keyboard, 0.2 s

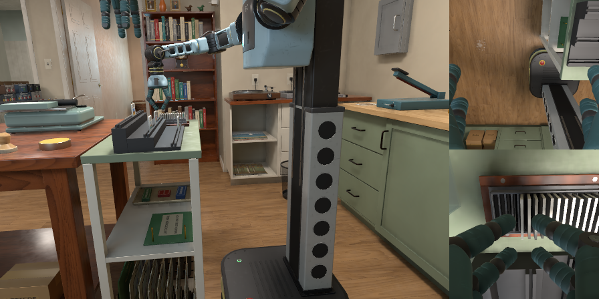R -285 118 1288, 2 100 1, 100 -2 10, 13, tips 19 -15 130, 19 15 131, -19 15 131, -19 -15 131. L -215 -109 677, 0 100 0, -10 0 99, 112, tips 19 66 131, 19 -66 131, -19 -66 131, -19 66 131. Base. Camera 1005, -1 24 97, 100 2 0

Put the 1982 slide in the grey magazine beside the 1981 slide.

R> d5 r14 s39 z3
